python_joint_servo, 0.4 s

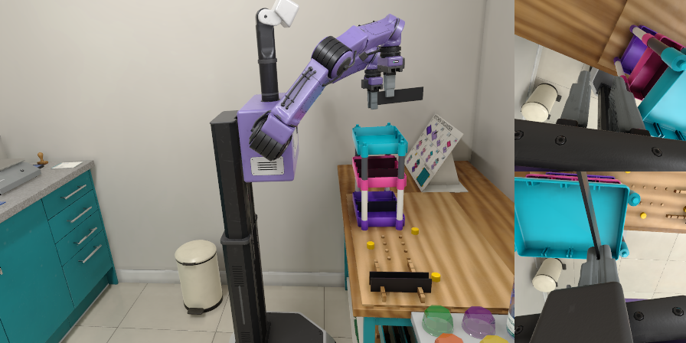R joints 142 -1 65 65 5 -117 81, 456 50 1319, 0 0 -100, 25 -97 0, 2. L joints 115 73 90 106 -18 -144 -74, 440 361 1218, 0 -1 -100, 24 -97 1, 25. Torso joints 836. Base. Camera 232 -1342 1550, -17 93 -33, 98 15 -9
right.servo_j([2.477, -0.012, 1.142, 1.134, 0.089, -2.045, 1.422])
right.gripper.move(0.002)
left.servo_j([2.007, 1.283, 1.577, 1.847, -0.319, -2.521, -1.288])
left.gripper.move(0.025)
torso.move(0.836)
base.move(0.000, 0.000, 0.000)

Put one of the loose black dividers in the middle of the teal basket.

right.servo_j([2.592, -0.154, 1.145, 1.140, 0.215, -1.973, 1.706])
right.gripper.move(0.000)
left.servo_j([2.005, 1.280, 1.577, 1.845, -0.321, -2.519, -1.289])
